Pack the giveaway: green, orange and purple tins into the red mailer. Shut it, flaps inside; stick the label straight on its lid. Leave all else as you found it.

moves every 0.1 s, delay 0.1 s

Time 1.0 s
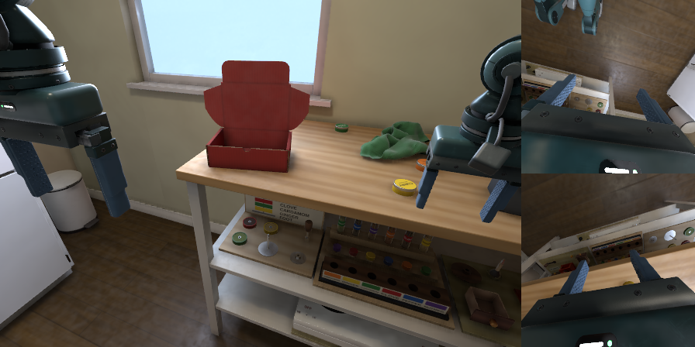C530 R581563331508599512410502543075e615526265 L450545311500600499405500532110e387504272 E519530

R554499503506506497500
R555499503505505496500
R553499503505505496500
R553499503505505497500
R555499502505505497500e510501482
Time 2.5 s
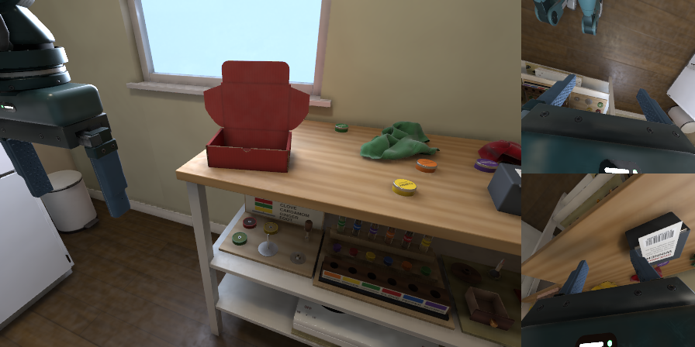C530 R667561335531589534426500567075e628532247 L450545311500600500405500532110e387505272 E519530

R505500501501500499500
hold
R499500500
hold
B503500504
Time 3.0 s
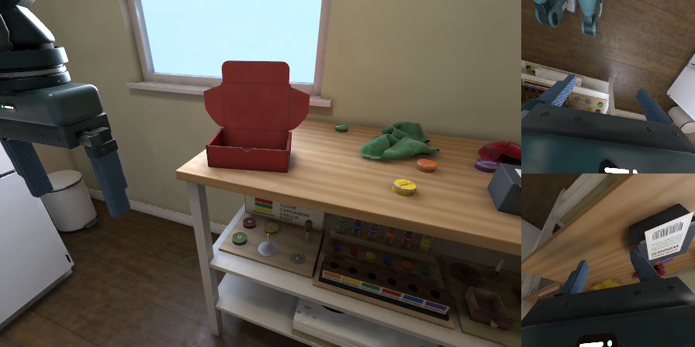C530 R668561335532588535426500567075e628532247 L450545311500600499405500532110e387505272 E519530

B512500513
B524499526
B536499539
B545500550
B553500559
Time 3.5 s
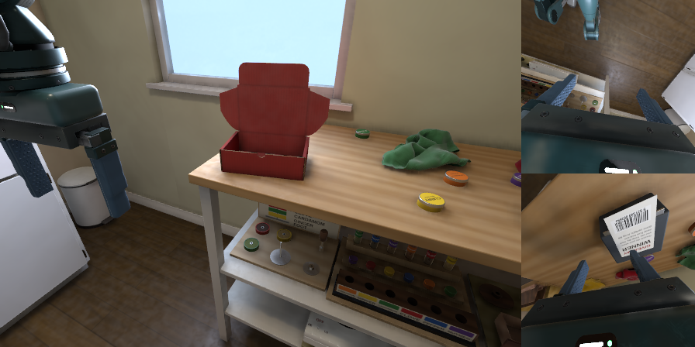C530 R668561335531588535426500567075e628532247 L450545311500600500405500532110e387505273 E519530

B560501567
B563501570
B566501573
B565501572
B562501570
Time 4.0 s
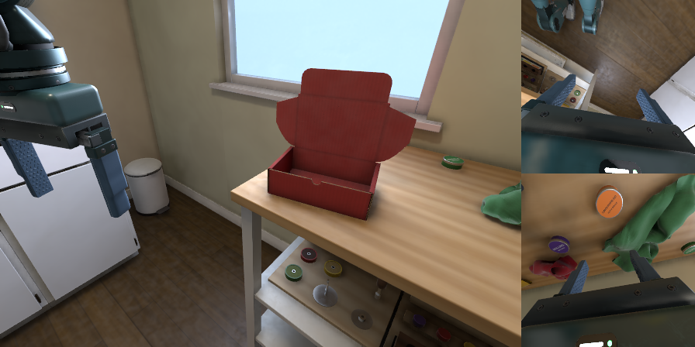C530 R668561335531588535426500567075e628532248 L450545311500600500405500532110e387505272 E519530

B556501563
B549501555
B540500545
B530499534
B519499521
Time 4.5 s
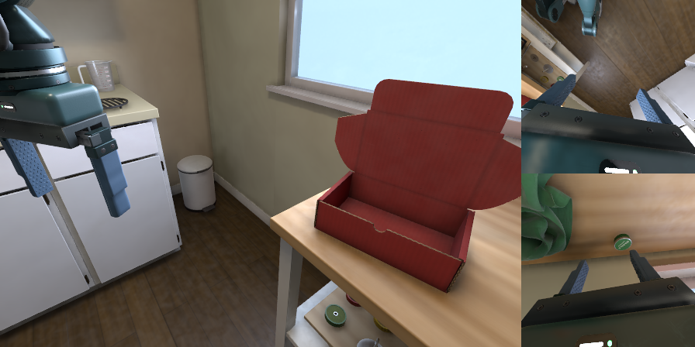C530 R668561335532588534426500568075e627532244 L450545311500600499405500532110e387505272 E519530

B508500509
hold
hold
hold
hold
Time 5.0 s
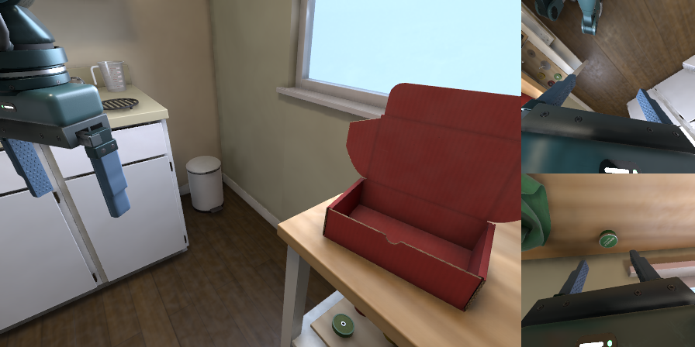C530 R668561335532588535426500568075e628532248 L450545311500600500405500532110e387505273 E519530

hold
E498500
E483502
E456505
E421508
E391512
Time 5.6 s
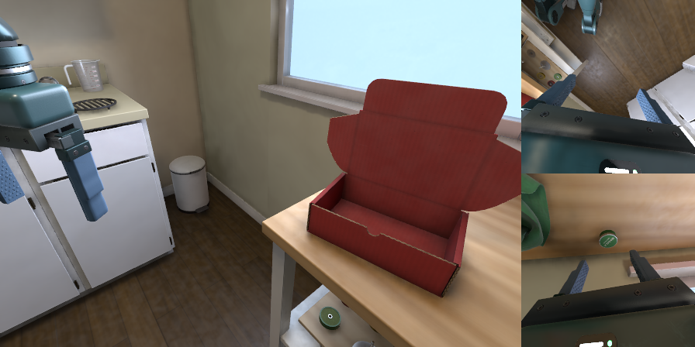C531 R650561359526588539417500555075e623532266 L438545302500600499401500517110e382504254 E510531

E371514
E364515
E371513
E393511
E426508
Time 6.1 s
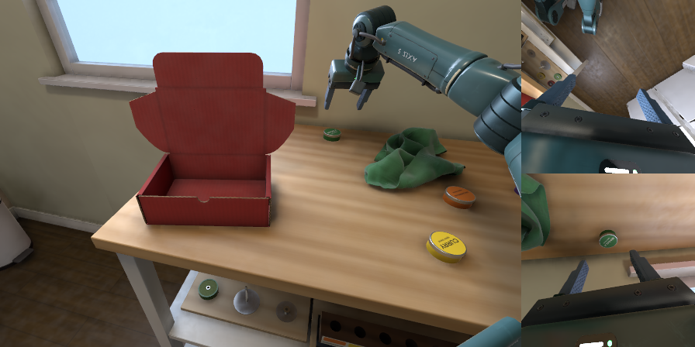C535 R535559423496588547400500491075e573530334 L405543246500600500413500452110e392503173 E471535

hold
hold
hold
hold
hold
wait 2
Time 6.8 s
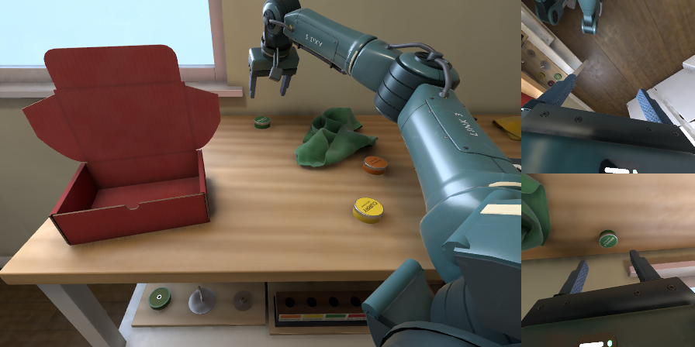C536 R508559426489588546403500477075e557530343 L404543232500600500420500440110e401502158 E463536

R499504501
R498509501
R497517502
R497522503
R498519502
R498513501
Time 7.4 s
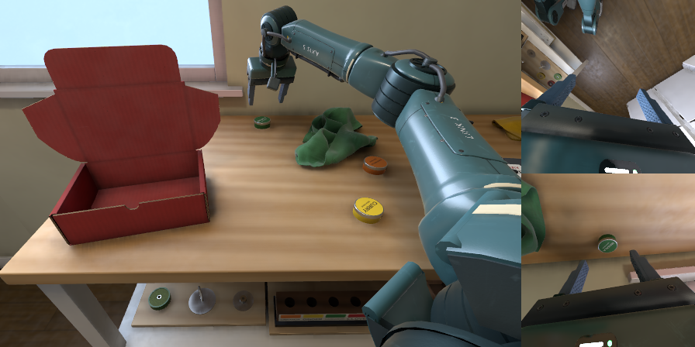C536 R506565427489588546403500477075e557532343 L404543232500600500420500440110e401502158 E463536

R499506501
hold
hold
hold
hold
R499505504
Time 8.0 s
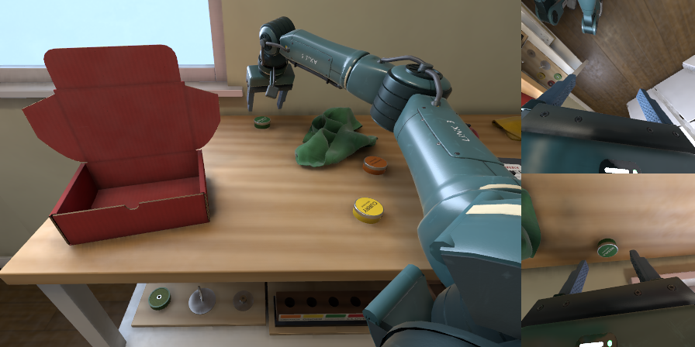C536 R506569427489588546403500477075e557534344 L404543232500600500420500440110e401502158 E463536

R499512510
R498521517
R497527521
R496528519
R497525515500500500460
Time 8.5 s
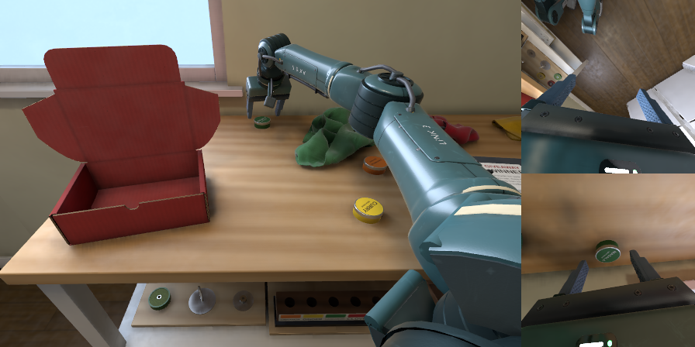C536 R505580436489589545403500477075e546538345 L404543232500600500420500440110e401502158 E463536

R498518510500500500460
R499511506501500500460
hold
hold
R500500500
